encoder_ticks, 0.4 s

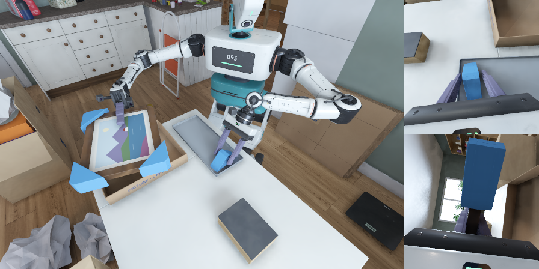R joints 65 60 -67 89 -11 20 -1, 664 -198 216, 69 73 1, 1 1 -100, 20. L joints 79 50 -86 128 51 -73 -117, 487 127 35, 55 -19 -81, -33 -94 0, 63. Torso joints 208. Base. Camera 975 324 675, -61 -37 -70, -49 87 -3
2787,2732,1280,3059,1924,2278,2035,20,2950,2617,1069,3502,2628,1219,715,63,208,0,0,2048

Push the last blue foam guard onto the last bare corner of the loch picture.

2764,2726,1308,3058,1938,2281,2012,0,2951,2617,1070,3501,2631,1219,713,12,209,0,0,2048
